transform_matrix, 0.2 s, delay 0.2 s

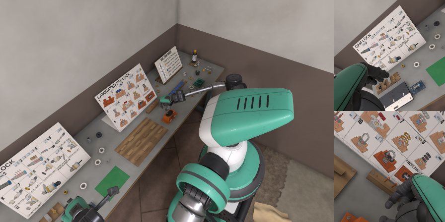R 537 -245 87, 8 -3 -100, 100 0 8, 6, tips 15 32 124, 15 62 125, 7 44 72, -10 41 66, -22 41 58. L 327 498 382, 0 0 -100, -100 0 0, 96, tips 15 12 123, 21 -106 124, 4 -106 125, -13 -107 122, -28 -104 102. Base. Camera 13 469 1127, 37 -52 -77, -82 -57 0
right matrix: 0.001 0.997 0.081 0.537 1.000 0.002 -0.029 -0.245 -0.029 0.081 -0.996 0.087; gripper: 0.006; thumb: 0.015 0.032 0.124; index: 0.015 0.062 0.125; middle: 0.007 0.044 0.072; ring: -0.010 0.041 0.066; little: -0.022 0.041 0.058
left matrix: -0.001 -1.000 0.000 0.327 -1.000 0.001 0.001 0.498 -0.001 0.000 -1.000 0.382; gripper: 0.096; thumb: 0.015 0.012 0.123; index: 0.021 -0.106 0.124; middle: 0.004 -0.106 0.125; ring: -0.013 -0.107 0.122; little: -0.028 -0.104 0.102
base: 0.000 0.000 0.000

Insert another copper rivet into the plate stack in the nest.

right matrix: -0.002 0.999 0.049 0.623 1.000 0.002 -0.018 -0.242 -0.018 0.049 -0.999 0.091; middle: 0.006 0.043 0.074; little: -0.021 0.039 0.060
left matrix: -0.001 -1.000 -0.001 0.328 -1.000 0.001 0.001 0.498 -0.001 0.001 -1.000 0.381
